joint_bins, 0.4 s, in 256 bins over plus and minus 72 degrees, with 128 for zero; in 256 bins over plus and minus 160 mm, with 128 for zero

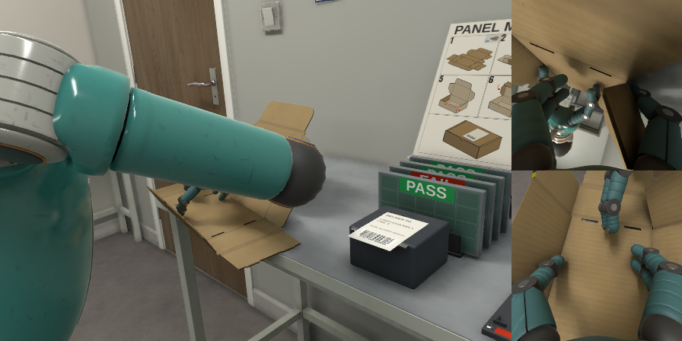R joints 75 29 -65 93 74 -52 67, 448 134 824, 3 64 -77, 100 5 8, 98, tips 0 -57 145, 12 57 147, -12 59 147. L joints 58 48 -34 64 -68 88 19, 514 184 829, -21 -76 -61, 96 -5 -27, 86, tips 0 53 146, 12 -49 146, -12 -49 147. Torso joints 450. Base. Camera -34 -686 1192, 60 74 -31, 76 -65 -9

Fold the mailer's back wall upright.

128 128 128 128 128 128 128 205 128 128 129 128 128 128 128 127 128 106 136 140 158 125 98 125 141 128 127 128 128 128 128 128 128 128 128 128 128 128
